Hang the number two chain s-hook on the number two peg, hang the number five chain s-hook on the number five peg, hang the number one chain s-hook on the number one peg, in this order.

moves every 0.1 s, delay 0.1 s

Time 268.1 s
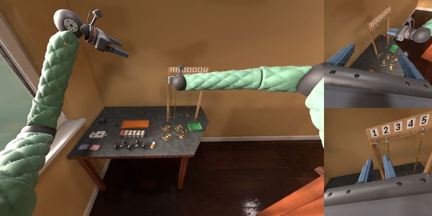C534 R526563448498519598600500502026e636528333 L452514411568545558547534419110e359592335

hold
hold
hold
hold
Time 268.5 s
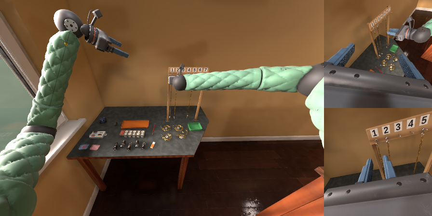C534 R526563448498519598600500502026e636528332 L452514411568545558547534419110e359592335

hold
hold
hold
hold
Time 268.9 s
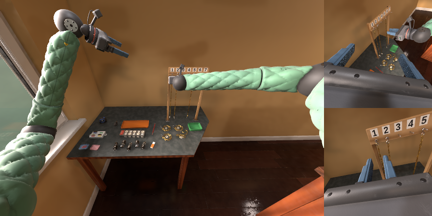C534 R526563448498519598600500502026e636528333 L452514411568545558547534419110e359592335

done
